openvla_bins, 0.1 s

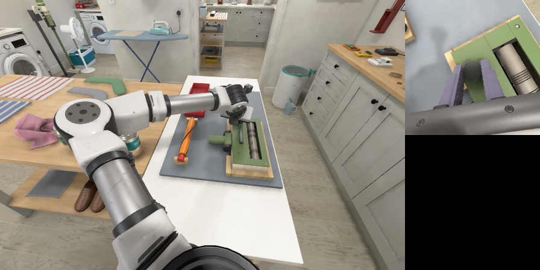R 146 -63 703, 24 19 95, 92 26 -28, 25. Base. Camera 514, 0 -73 -68

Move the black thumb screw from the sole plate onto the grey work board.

128 126 126 128 128 128 0 128 128 128
